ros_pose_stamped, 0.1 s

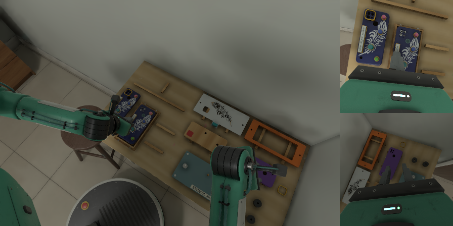R 625 -133 163, 49 -33 -81, -56 -83 -1, 34. L 387 290 37, 48 22 -85, 42 -91 1, 0. Base. Camera 365 -61 804, 21 34 -91, 84 -55 -1
right_pose: {position: {x: 0.6254, y: -0.1335, z: 0.1632}, orientation: {x: 0.908, y: -0.282, z: 0.298, w: 0.088}}
right_gripper: {position: 0.0337}
left_pose: {position: {x: 0.3871, y: 0.2904, z: 0.0373}, orientation: {x: -0.939, y: -0.208, z: -0.267, w: 0.057}}
left_gripper: {position: 0.0000}
base: {forward: 0.0000, left: 0.0000, turn_left: 0.000}

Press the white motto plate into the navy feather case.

right_pose: {position: {x: 0.6275, y: -0.1327, z: 0.1625}, orientation: {x: 0.908, y: -0.282, z: 0.297, w: 0.089}}
left_pose: {position: {x: 0.3904, y: 0.2915, z: 0.0201}, orientation: {x: -0.941, y: -0.209, z: -0.259, w: 0.056}}
left_gripper: {position: 0.0001}
base: {forward: 0.0002, left: 0.0000, turn_left: -0.001}
